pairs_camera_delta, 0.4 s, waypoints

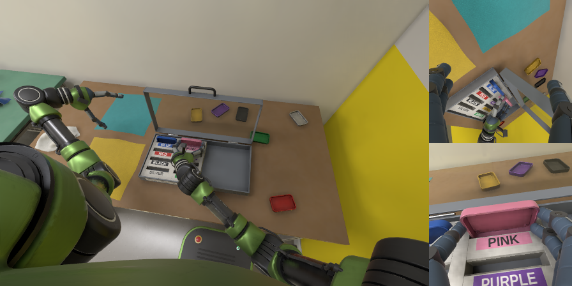R -111 8 818, 18 -53 83, 98 18 -10, 91, tips 0 -56 146, 12 56 147, -12 49 147. L -446 -140 755, 50 26 82, 53 -85 -5, 126, tips 0 75 145, 12 -74 147, -12 -74 147. Base. Camera 1599, 0 -53 -85

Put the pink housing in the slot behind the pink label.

R: position x=+0 y=+0 z=+0 grip=+3 thumb thumb_x=+0 thumb_y=-2 thumb_z=+0 index index_x=+0 index_y=+1 index_z=+0 middle middle_x=+0 middle_y=+2 middle_z=+0 | L: position x=+0 y=+0 z=+0
